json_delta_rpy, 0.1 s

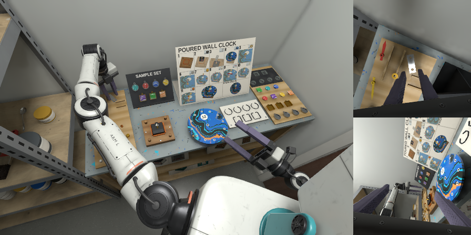R 382 83 172, 38 93 0, 0 0 -100, 128. L 432 695 58, 0 0 -100, 93 -36 0, 34. Base. Camera 23 207 744, 51 16 -85, 36 -93 4

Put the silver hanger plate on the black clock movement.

{"left": {"position": {"x": 0.1, "y": -0.1, "z": -5.5}}}
